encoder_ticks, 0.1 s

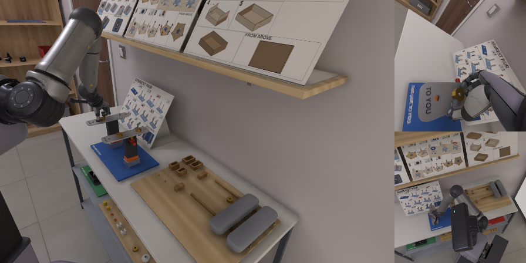R joints 137 11 18 121 45 28 -50, 485 -87 170, 0 0 -100, 100 1 0, 19, tips 14 17 91, 14 60 92, 6 37 61, -8 33 55. Torso joints 820. Base. Camera -430 -633 655, 88 9 -47, 13 -99 5
3610,2178,2252,3429,2556,2365,1483,19,14,17,91,14,60,92,6,37,61,-8,33,55,820,0,0,2048

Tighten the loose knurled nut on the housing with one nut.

3602,2273,2231,3415,2339,2237,1390,19,14,17,91,14,61,92,6,37,61,-8,33,54,820,0,0,2048
